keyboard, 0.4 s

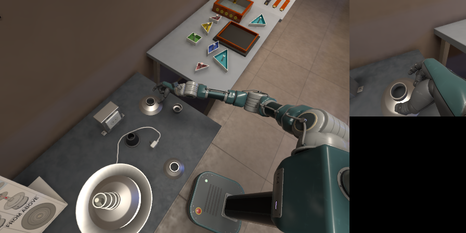R -38 805 555, -68 69 -27, -38 0 93, 52, tips 15 1 125, 15 93 126, 6 44 74, -10 40 66, -21 39 60. Base. Camera 898, 7 88 46, 100 -8 0

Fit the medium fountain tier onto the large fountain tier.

> d1 f2 w5 e1
